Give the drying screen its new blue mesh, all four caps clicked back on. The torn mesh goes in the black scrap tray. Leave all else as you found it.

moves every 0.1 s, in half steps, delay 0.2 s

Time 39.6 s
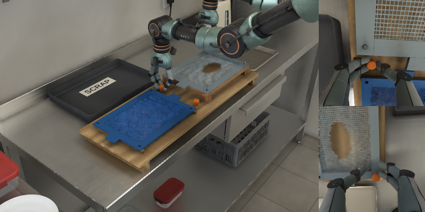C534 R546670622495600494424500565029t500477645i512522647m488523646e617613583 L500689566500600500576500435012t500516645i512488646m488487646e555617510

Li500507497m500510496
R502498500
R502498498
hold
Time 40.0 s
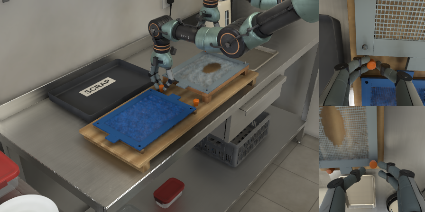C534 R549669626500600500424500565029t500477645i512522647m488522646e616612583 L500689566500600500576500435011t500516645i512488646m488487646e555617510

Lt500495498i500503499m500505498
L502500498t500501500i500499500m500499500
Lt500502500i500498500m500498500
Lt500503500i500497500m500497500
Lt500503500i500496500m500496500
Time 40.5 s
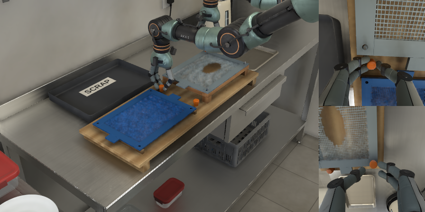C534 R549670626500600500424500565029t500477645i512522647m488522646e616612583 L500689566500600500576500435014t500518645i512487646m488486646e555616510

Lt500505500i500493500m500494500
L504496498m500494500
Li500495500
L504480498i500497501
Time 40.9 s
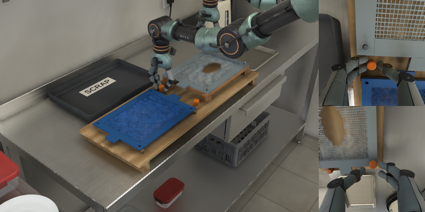C534 R548670626500600500424500565029t500477645i512522647m488522646e616613583 L500689566500600500576500435025t500522645i512481646m488480646e555617510

L504456498
L506434502
L510422504502500498500
L526434522510500492500
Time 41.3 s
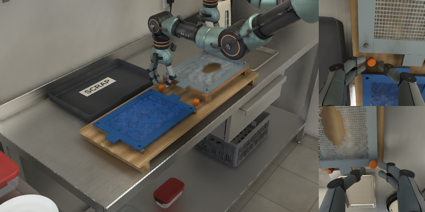C534 R548670626500600500424500565029t500477645i512522647m488522646e616613583 L500682566500600500576500435028t500523645i512478647m488478646e557618509

L550462546518500484500
L569490565524500476500
L575502571528500474500
L573506571530500474500
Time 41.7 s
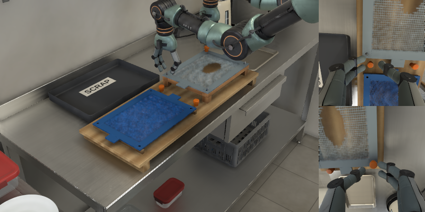C534 R549670626500600500424500565029t500477645i512522647m488522646e616613583 L509673575510599511576500435029t500523645i512478647m488478646e559618511

L573508571530500476500
R500508498 L575506571530498476500
R498524500 L573508567528498476500
R498534502 L563512557524500478500
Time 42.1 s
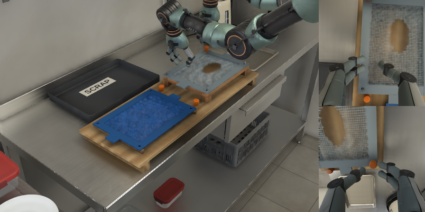C534 R548670626500600500424500565029t500477645i512522647m488522646e616612583 L524675590527591531576500435029t500523645i512478647m488478646e563619513

R500534500 L550520542520500484500
R502524498 L530528520512500492500
R502510496 L516536504
L512538492m500498502
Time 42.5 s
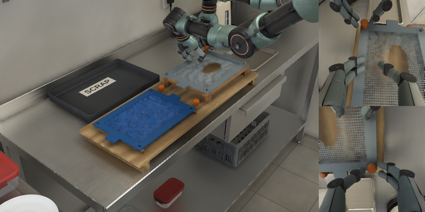C534 R548677627500600500424501565029t500477645i512522647m488522646e615611585 L534678600536582544576501435028t500523645i512478647m488480644e564619514

Lm500496504
Lm500495505
L510534490m500495506
Lm500494507
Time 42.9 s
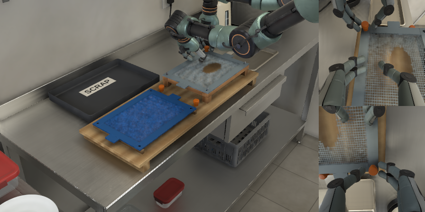C534 R548677626500600500424500565029t500477645i512522647m488522646e615610585 L534678601535582546576504436027t500523645i512478647m488481642e564618514

R500500502 Lm500492508
Lm500490508
Rt500504500i500494500m500495500 Lm500489508
R502498502 Lm500488507
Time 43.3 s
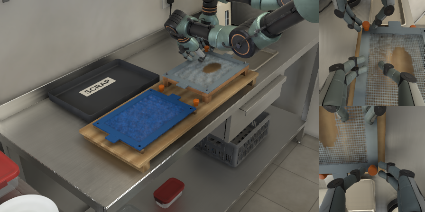C534 R548677626500600500424500565029t500477645i512522647m488522646e615610585 L534678601534582546576504436026t500523645i512478647m488483644e564618514

Rt500504500 Lm500487507
Rt500504500i500494499m500495500 Lm500485507
Rt500504500i500494500m500495500 Lm500484507
Rt500504500i500497500m500499500 Lm500483507
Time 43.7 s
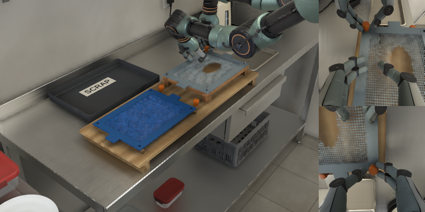C534 R548677626500600500424500565019t500481645i512517647m488518647e615611585 L534678601534582546576504436026t500523645i512478647m488483645e564618514

R500502502t500504501i500500499m500501500 Lm500482507
Rt500499500i500498499m500499499 Lm500481507
Rt500516492i500483493m500484494 Lm500480507
Rt500531480i500471486m500471486 Lm500479507
Rt500539471i500464479m500465480
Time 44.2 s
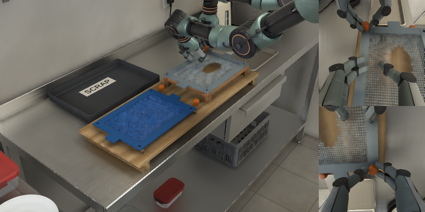C534 R548677626500600500424500565015t500485646i512516647m488517647e615610585 L534677601534582546576504436026t500523645i512478647m488482645e564619514

R500496502t500538472i500466480m500467481 Lm500478506
R500492502t500537473i500467481 Lm500477506
R500490504 Lm500476506
R500486504m500467481 Lm500475506
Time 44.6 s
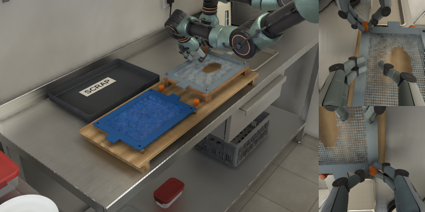C534 R548677626500600500424500565008t500488643i512512646m488514646e615611585 L534678601535582546576504436026t500523645i512478647m488482645e564619514

hold
R500484504 Lm500474506
R500496502 Lm500474506
R498498504
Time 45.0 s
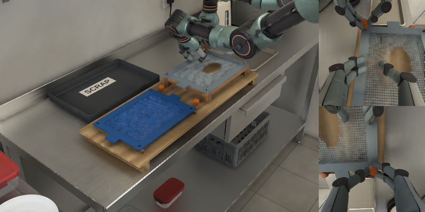C534 R549675626500600500424500565008t500488643i512511646m488514646e615611585 L534677600534582546576504436028t500523645i512478647m488480646e565619514

hold
R498500506
R498500506
R498498504t500536475m500466481
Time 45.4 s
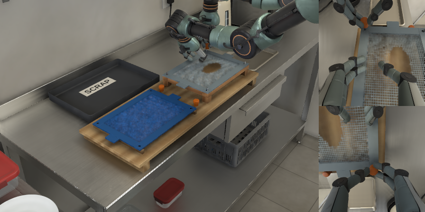C534 R549674626500600500424500565008t500488643i512511646m488514646e615611585 L534678600535582546576504436028t500523645i512478647m488480645e565619514

R498498504 Lm500475506
hold
R498500506
R498498506
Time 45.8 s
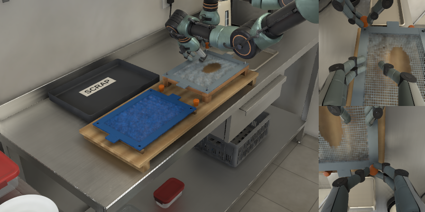C534 R549673626500600500424500565008t500488643i512511646m488514646e615611584 L534677600534582546576504436028t500523645i512478647m488479646e564619514

hold
R498498504
R498494504
R498492504
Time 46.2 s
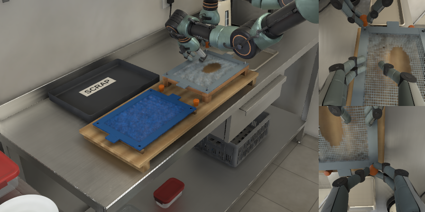C534 R549672626500600500424500565008t500488643i512511646m488514646e615611585 L534677600534582546576504436028t500523645i512478647m488479646e564619514

Lm500474506
R498500504
hold
hold
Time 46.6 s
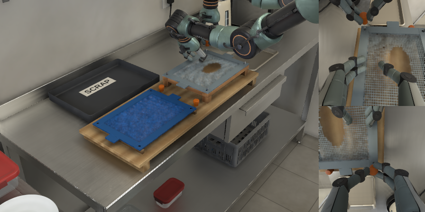C534 R549671626500600500424500565008t500488643i512511646m488514646e615611584 L534677600534582546576504436028t500523645i512478647m488479646e564619514

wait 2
R496504506
R494508510
R494508510
hold
Rt500535476m500465480 Lm500473505
hold
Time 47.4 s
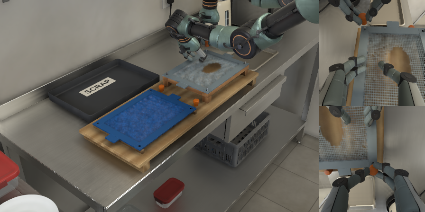C534 R548671626500600500424500565008t500488643i512511646m488514646e615610585 L534677600535582546576504436028t500523645i512478647m488479646e564619514

hold
R518504516t500533478i500469482m500467482 L506518496
R536508528t500529483i500473485m500471485 L500498490492500494500
R544532532t500524487i500477488m500475488 L488490466486496500500
R536554522t500519491i500481491m500479490 L477488436478492508500m500484502
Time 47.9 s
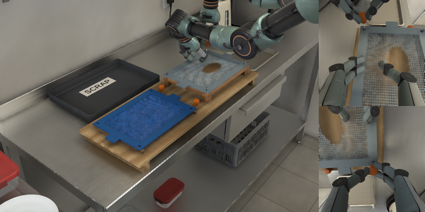C534 R551672629500600500424500565008t500488643i512511646m488514646e617613585 L535677599536582545577502436033t500523645i512478647m488470649e565620514

R524564506t500514494i500485493m500483493 L471488408474490514500m500497500
R510560496t500513495i500487494m500485494 L467488394472488516500m500511499
R504550492t500512495i500488495m500486494 L467490390472488516500m500520497
R502534496t500511496i500489496m500488495 L467492396472488516500m500520496
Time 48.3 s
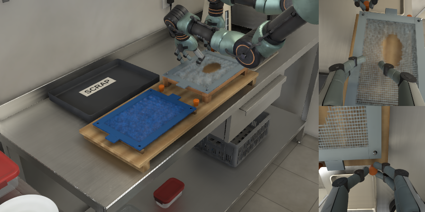C534 R556685633500600499424501565010t500486645i512511646m488514646e621616587 L528675584526591533581498441039t500523645i512478647m488457650e569627507

R502520500i500490496 L465494398470488518500
Rt500511496i500491496m500489496 L465494404470488518500m500507498
Rt500511496m500490496 L471496420476490514500
Rt500510496 L479496440482492510500
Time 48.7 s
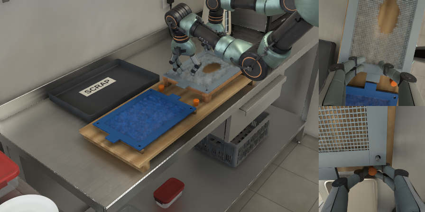C534 R556689632500600500424500565011t500485645i512511646m488514646e620614588 L521674562512598516586498449029t500523645i512478647m488477647e572631500

L488498468490496506500
Ri500492497
hold
Rm500491497
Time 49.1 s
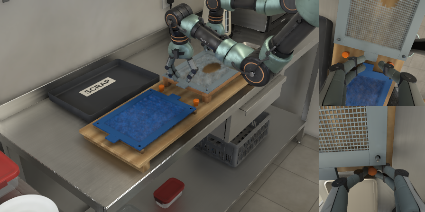C534 R556689632500600500424500565011t500485645i512511646m488513646e620614588 L518673554507599508588498452029t500523645i512478647m488478646e572633498

hold
L502500500
Rt500505499i500496499m500495499 Lt500509500i500491500m500491500
R504504498t500499500i500499500m500499500 Lt500512500i500488500m500488500
Rt500498500i500501500m500501500
R504504498t500497500i500503500m500503500
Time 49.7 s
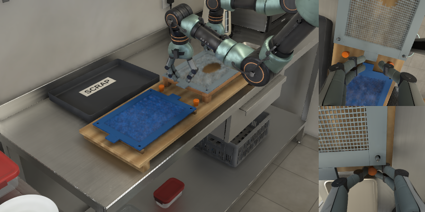C534 R556689632500600500424500565011t500484645i512511646m488514646e620614588 L518673554507599508588498452036t500527645i512474647m488474646e572633498

Rt500497500i500505500m500504500
Rt500493500i500512500m500509500
Rt500484500i500519500m500517500
Ri500517501
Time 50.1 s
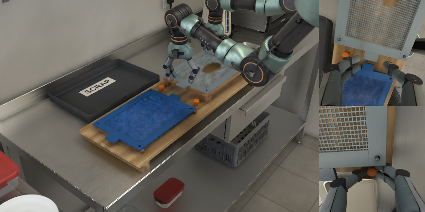C534 R556690632500600500424500565019t500480645i512515646m488517646e620614588 L517674554507599508588498452052t500535645i512466647m488466646e572633498

R504482496i500512501
R502456498m500505500
R506436494500502502500
R518424484498506502500
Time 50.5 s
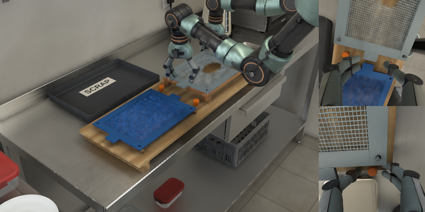C534 R556687632500600500424500565050t500465645i512532647m488532646e621616587 L518673554507599508588498452052t500535645i512466647m488466646e572633498

R540442464494514502500
R559470445490522506500
R569500439488524506500 L502506500
R563518447490522506500 L502522502
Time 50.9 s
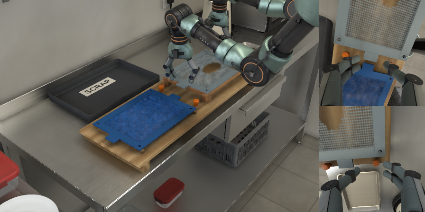C534 R561675628498600497428500570052t500465645i512534647m488533646e628625580 L518674554507599508588498452052t500535645i512466647m488466646e572633498

R544530462494516504500 L500536502
R520540480496508502500 L500542500
R504536494 L500534500
R500520498
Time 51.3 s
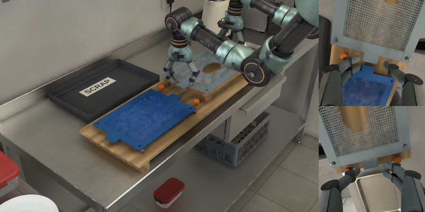C534 R571679618493599492439502579052t500465645i512534647m488533646e637633573 L518679555507599508588498452052t500535645i512466647m488466646e572633497

R502506498
hold
hold
hold
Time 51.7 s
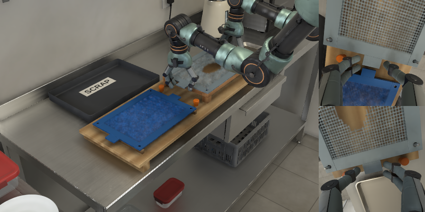C534 R571683618493599492439502579052t500465645i512534647m488533646e638633573 L517682555507599508588498452052t500535645i512466647m488466646e572633497

hold
R502496498 L504498498
R504494494 L506496496
L506494496
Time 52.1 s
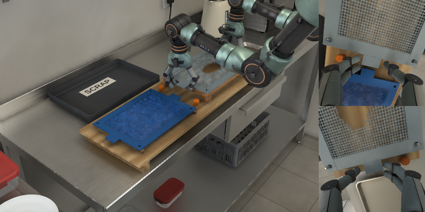C534 R571683618493599492439502579052t500465645i512534647m488533646e638633573 L518682555507599508588498452052t500535645i512466647m488466646e572633497

hold
R502496498
hold
Rt500501500i500498499m500499500 Lt500499500i500502500m500501500
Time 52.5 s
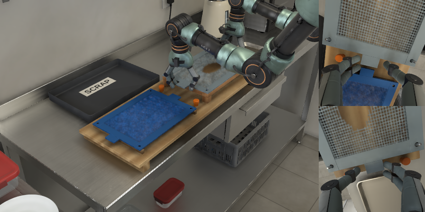C534 R572682617493599492439502579052t500465645i512534647m488533646e638634572 L518682555507599508588498452052t500535645i512466647m488466646e573634496

R500496502t500510500i500489499m500490500 L500500498t500490500i500510500m500510500
R496494504t500512500i500488500m500489500 L498500498t500488500i500512500m500512500
Rt500512500i500488500m500489500 L498500498t500488500i500512500m500512500
R500498500t500500499i500501500m500501500 Lt500501500i500500499m500499500
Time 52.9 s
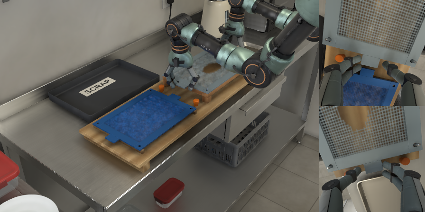C534 R571682617493599492439502579038t500472645i512528647m488527646e637633573 L518682555507599508588498452038t500528645i512472647m488473646e572634496

Rt500503498i500497498m500500499 Lt500497498i500503498m500500499
Rt500509496i500492497m500497498 Lt500491496i500508497m500503498
Rt500512496i500490497m500493498 Lt500487495i500510497m500507497
Rt500514496i500488497m500491498 Lt500486496i500513497m500509498
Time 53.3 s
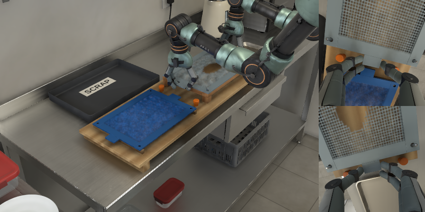C534 R571682618493599492439502579034t500474644i512526646m488524645e637633573 L518682555507599508588498452034t500526645i512474646m488476646e572634496

R502484498i500487497 L502486498i500514497
R502468498502500502500t500512497i500485496m500495499 L500468498502500502500
R496454504504500502500i500483496 L496454504502500504500i500517496m500503500
R490448510504500502500m500498500 L490448510t500489497i500518495
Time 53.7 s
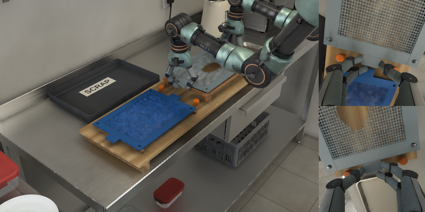C534 R571679618492599492439502579028t500477644i512528647m488515644e637633573 L518679555506599509588498452027t500523644i512472647m488485644e572634497

R474440526 L474442526500500502500
R458432542502500498500 L456432542498500502500
R446428551 L444428551498500502500
R441426553504500498500t500512497i500482495m500498500 L441426555498500504500
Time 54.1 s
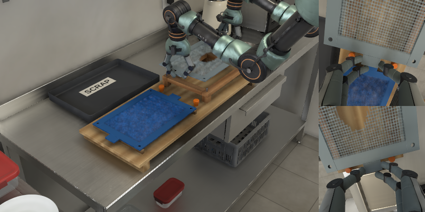C534 R566667622492600494439500579027t500477644i512528647m488514644e631628578 L512668560504600509588500452026t500523644i512472647m488486644e567628502

R443424553504502498500 L441424553498500504500
R448424549504502498500 L446424549498502504500
R456432542 L454432542498502502500
R468450532502500500500 L466450532498500502500
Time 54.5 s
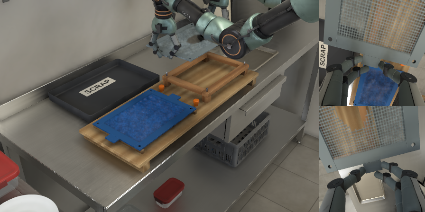C534 R553653634494600496440500580026t500477645i512528647m488512644e619612589 L500653571503600507588501452026t500523644i512472647m488486644e554613513

R482468520502500500500 L480468518
R494484508 L494484506
hold
hold
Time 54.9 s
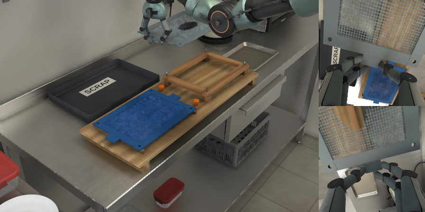C534 R548646639495600497440499580026t500477645i512528647m488512643e615603594 L494646576502600505588501452026t500523644i512472647m488486644e549603517

hold
B502503500
B507511499
B514523499
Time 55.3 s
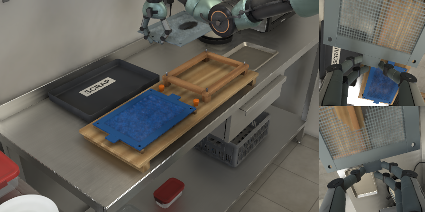C534 R548646639495600497440499580026t500477645i512528647m488512643e615603594 L495646576502600506588501452026t500523644i512472647m488486644e549603517

Lt500488497i500519495m500501500 B521533498
B527543498
B532550498
B535555498
